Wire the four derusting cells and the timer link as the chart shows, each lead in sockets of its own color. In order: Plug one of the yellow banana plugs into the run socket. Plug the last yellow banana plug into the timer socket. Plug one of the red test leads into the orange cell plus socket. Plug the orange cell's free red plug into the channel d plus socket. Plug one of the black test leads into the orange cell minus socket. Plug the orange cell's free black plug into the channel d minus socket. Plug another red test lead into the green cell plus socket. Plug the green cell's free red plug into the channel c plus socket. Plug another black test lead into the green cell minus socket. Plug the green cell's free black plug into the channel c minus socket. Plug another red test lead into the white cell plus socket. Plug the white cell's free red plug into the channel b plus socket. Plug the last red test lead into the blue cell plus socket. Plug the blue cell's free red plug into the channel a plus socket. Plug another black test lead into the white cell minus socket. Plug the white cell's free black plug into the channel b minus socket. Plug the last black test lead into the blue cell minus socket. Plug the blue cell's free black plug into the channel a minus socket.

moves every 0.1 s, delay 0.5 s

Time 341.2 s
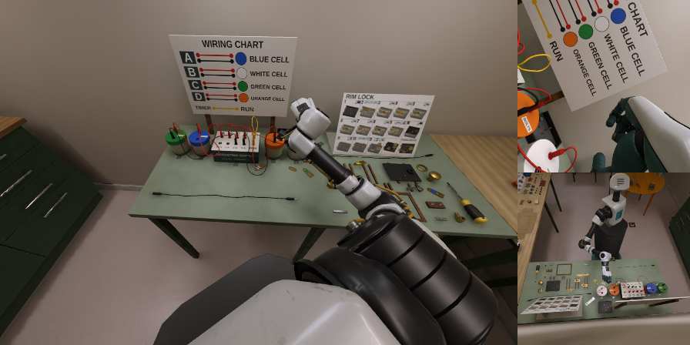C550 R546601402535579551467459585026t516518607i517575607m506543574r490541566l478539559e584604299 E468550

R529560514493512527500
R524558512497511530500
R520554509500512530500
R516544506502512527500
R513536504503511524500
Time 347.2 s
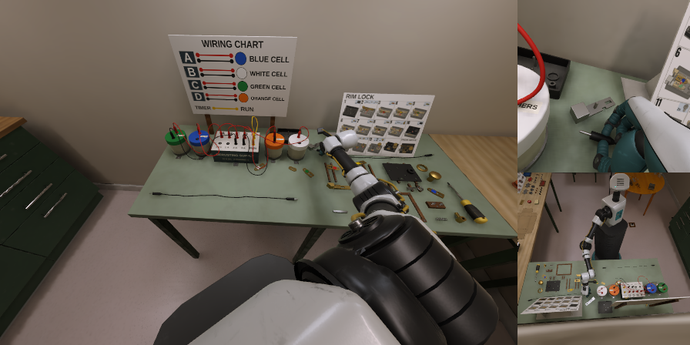C550 R582658414474596511540500592000t517535606i519555607m506544563r490542556l478542551e580602305 E468550

hold
R496491500500500498500
R492483503499500497500
R488473505498499496500
R487466505498500496500
R487458505498501495500
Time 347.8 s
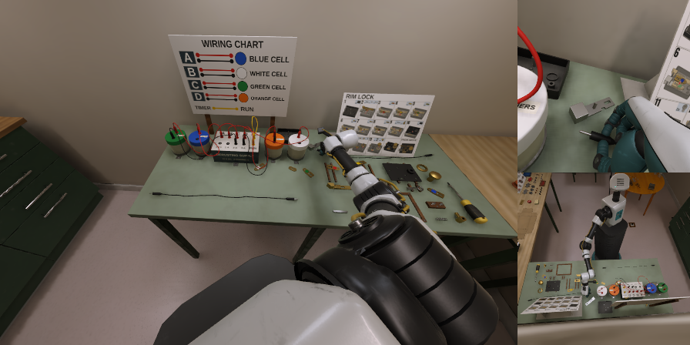C550 R582658414474596511540500592000t517535606i519555607m506545563r490542556l478542551e580602305 E468550

R488451505498502493500
R490444505499503492500
R492441504500504492500
R496438503502505491500
R500438501504506491500
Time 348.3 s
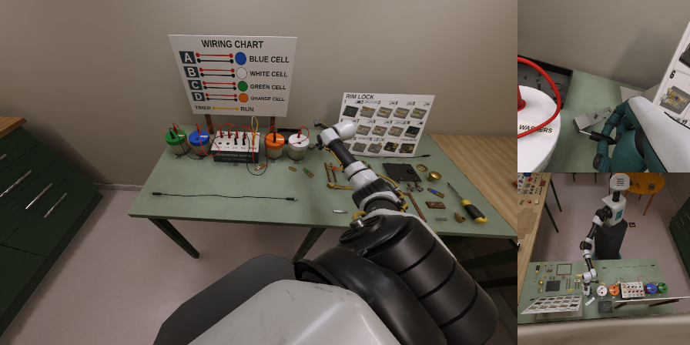C550 R579649416479597509539500592000t517535606i519555607m506545563r490542556l478542551e580600307 E468550

R503438500506506491500
R506438500507507492500
R508438501509507493500
R509439501510507494500
R509440500511506494500
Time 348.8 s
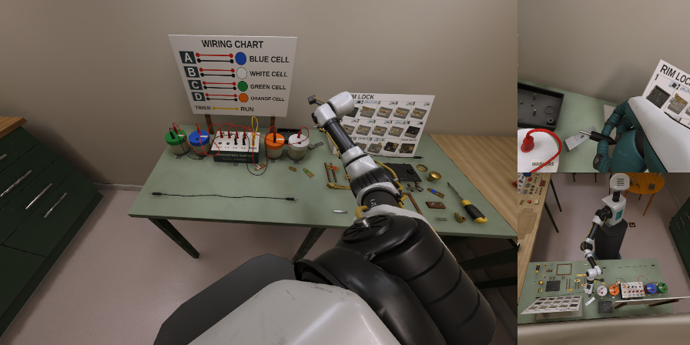C550 R576622418493599510545494589000t517535606i519555607m506545563r490542556l478542551e578596312 E468550

R509440500512506495500
R509440500513506497500
R508440500514506499500
R508440499514506500500
R508439499515506502500
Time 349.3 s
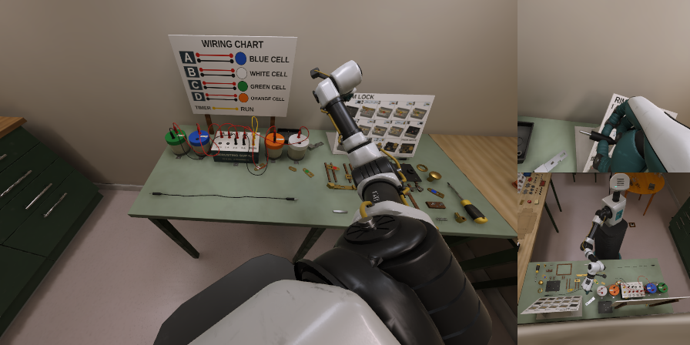C550 R580594420506597524553477582000t517535606i519555607m506545563r490542556l478542551e577590316 E468550

R507438498515505504500
R506440497516504506500
R505439496516504507500
R504439495517503508500
R502439494517501509500
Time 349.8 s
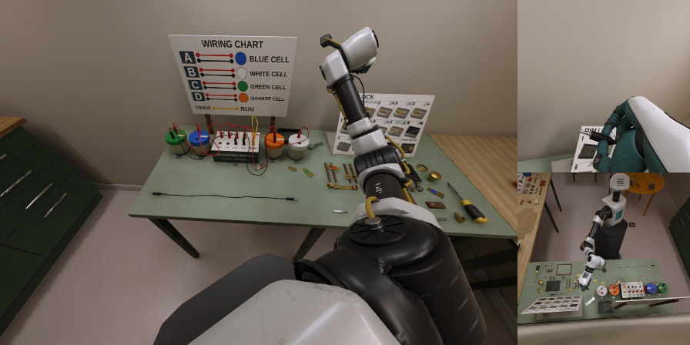C550 R584565421513589543560459569000t517535606i519555607m506545563r490542556l478542551e577583320 E468550

R501440492517500509500
R499441490517498509500
R496441488518497509500
R493442484518496509500
R489444480518495510500
